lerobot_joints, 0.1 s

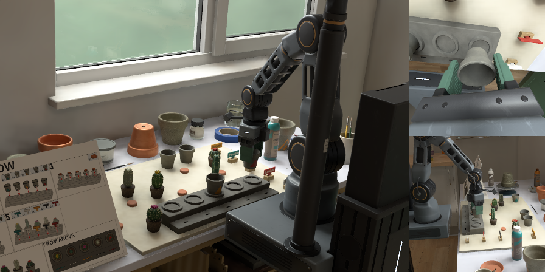R joints 11 2 139 0 40 -29, 341 -53 135, 0 0 -100, 31 -95 0, 54. Torso joints 434. Base. Camera -858 1238 846, 69 -63 -35, -65 -75 7
{"j1.pos": 10.8, "j2.pos": 1.6, "j3.pos": 138.9, "j4.pos": 0.0, "j5.pos": 39.8, "j6.pos": -29.1, "grip.pos": 58, "t1.pos": 433.8, "forward.pos": 0.0, "left.pos": 0.0, "turn_left.pos": 0.0}

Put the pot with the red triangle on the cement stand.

{"j1.pos": 12.4, "j2.pos": 4.5, "j3.pos": 141.0, "j4.pos": 0.0, "j5.pos": 34.7, "j6.pos": -35.2, "grip.pos": 47, "t1.pos": 433.8, "forward.pos": 0.0, "left.pos": 0.0, "turn_left.pos": 0.0}
